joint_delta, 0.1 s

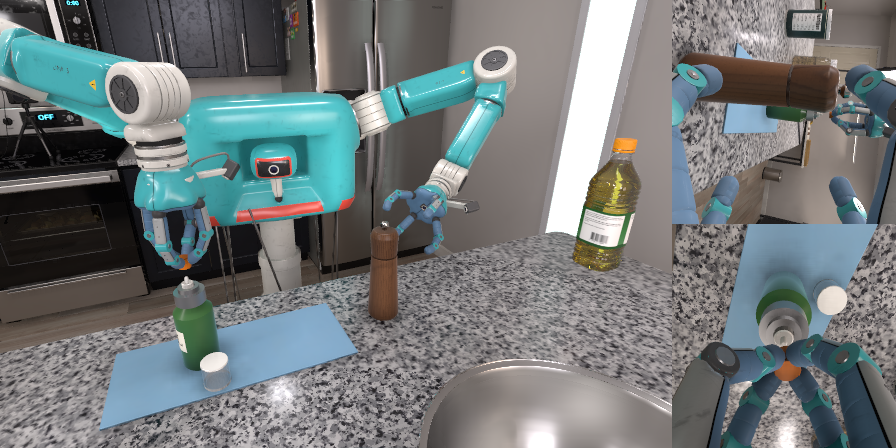R joints 111 52 -101 87 118 -78 72, 505 -192 184, 0 0 -100, 93 -37 0, 9, tips 0 -9 121, 11 0 123, 0 14 123, -11 0 122. L joints 103 81 -140 133 -78 -36 25, 420 201 135, 60 -77 -24, 66 30 68, 98, tips 0 56 123, 56 0 123, 0 -56 123, -56 0 123. Torso joints 485. Base. Camera 1014 -120 410, -89 26 -37, 29 96 -3

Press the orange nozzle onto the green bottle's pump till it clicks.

R500500500500499500500491t500522484i466502470m500465472r533502472 L500500500500500500501501t500500500i500500500m500500500r500500500 B500500500
